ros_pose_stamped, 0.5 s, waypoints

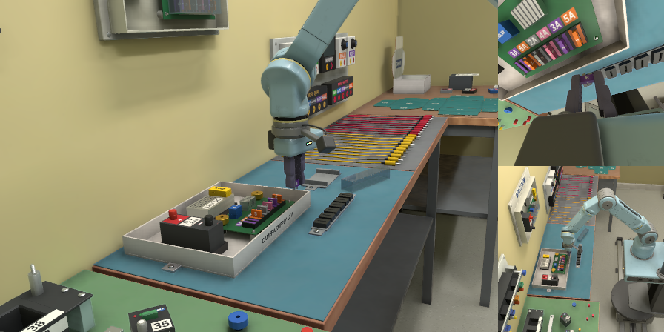R 562 89 75, 0 0 -100, -24 -97 0, 17. Base. Camera 230 855 342, 47 -84 -27, -88 -47 -6
pose: {position: {x: 0.5625, y: 0.0895, z: 0.0752}, orientation: {x: -0.992, y: 0.123, z: -0.001, w: 0.001}}
gripper: {position: 0.0174}
base: {forward: 0.0000, left: 0.0000, turn_left: 0.000}

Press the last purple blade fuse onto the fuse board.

pose: {position: {x: 0.5856, y: 0.1347, z: 0.0733}, orientation: {x: -0.912, y: 0.409, z: 0.000, w: 0.001}}
gripper: {position: 0.0000}
